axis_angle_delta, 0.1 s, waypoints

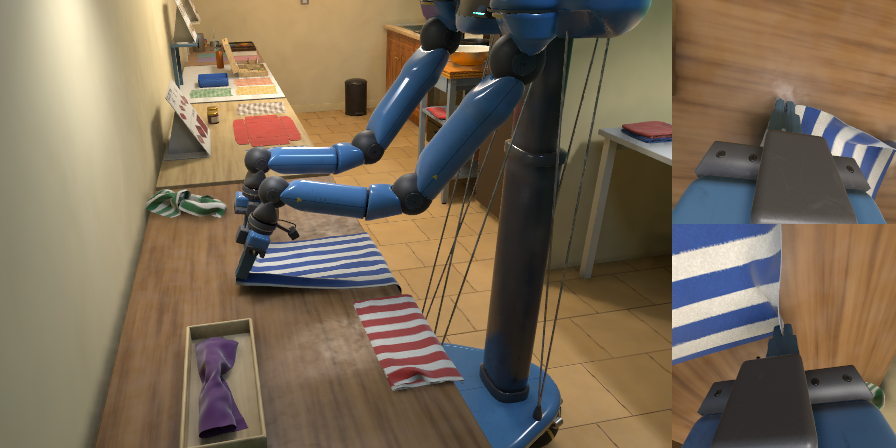R 661 -128 846, 21 0 -98, 98 0 21, 2. L 687 95 856, 42 0 -91, 0 -100 0, 3. Base. Camera 690 1319 1540, -17 -89 -42, -98 20 -2

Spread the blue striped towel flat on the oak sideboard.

right position: -0.1 0.0 0.0; gripper: 0.0
left position: -0.1 0.0 0.1; rotation: 0.49 -0.83 -0.27 0.1; gripper: 0.0
base: 1.5 0.0 0.0
